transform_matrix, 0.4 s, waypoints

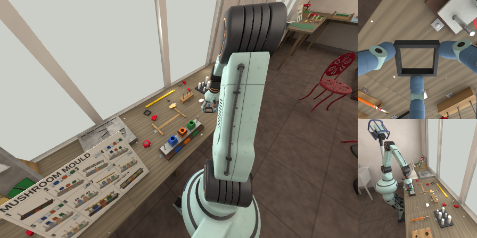R 263 -377 160, 0 -2 -100, 98 22 0, 48, tips 0 -36 147, 31 16 146, -22 12 147. Base. Camera 24 155 725, 44 -45 -78, -72 -70 0
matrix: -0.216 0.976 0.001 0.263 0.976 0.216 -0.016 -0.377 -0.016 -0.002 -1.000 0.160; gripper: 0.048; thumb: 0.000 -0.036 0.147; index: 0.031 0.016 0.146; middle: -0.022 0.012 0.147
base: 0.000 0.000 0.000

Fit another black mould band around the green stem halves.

matrix: -0.701 0.713 0.002 0.285 0.713 0.701 -0.006 -0.285 -0.005 -0.003 -1.000 0.170; gripper: 0.033; thumb: 0.000 -0.028 0.145; index: 0.021 0.009 0.143; middle: -0.013 0.007 0.143
